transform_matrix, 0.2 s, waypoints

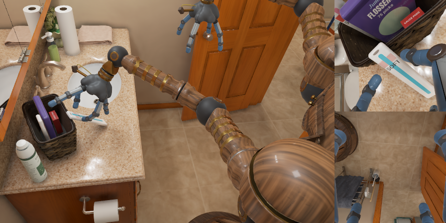R 630 -444 332, 0 0 -100, 8 -100 0, 195, tips 0 -110 179, 109 0 179, 0 109 179, -109 0 179. L 832 131 162, 23 61 -76, 96 -26 8, 58, tips 0 39 178, 144 0 159, 0 -39 179, -143 0 160. Camera 165 550 951, 36 -60 -72, -81 -58 8
right matrix: 0.997 0.078 0.001 0.630 0.078 -0.997 0.004 -0.444 0.002 -0.004 -1.000 0.332; gripper: 0.195; thumb: 0.000 -0.110 0.179; index: 0.109 0.000 0.179; middle: 0.000 0.109 0.179; ring: -0.109 0.000 0.179
left matrix: 0.149 0.962 0.230 0.832 0.746 -0.262 0.612 0.131 0.649 0.080 -0.757 0.162; gripper: 0.058; thumb: 0.000 0.039 0.178; index: 0.144 0.000 0.159; middle: 0.000 -0.039 0.179; ring: -0.143 0.000 0.160

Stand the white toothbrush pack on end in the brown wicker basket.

right matrix: 0.997 0.078 0.003 0.630 0.078 -0.997 0.003 -0.445 0.003 -0.002 -1.000 0.332
left matrix: 0.149 0.960 0.237 0.834 0.745 -0.267 0.612 0.138 0.651 0.085 -0.755 0.152; gripper: 0.056; thumb: 0.000 0.038 0.178; index: 0.143 0.000 0.160; middle: 0.000 -0.038 0.178; ring: -0.144 0.000 0.159
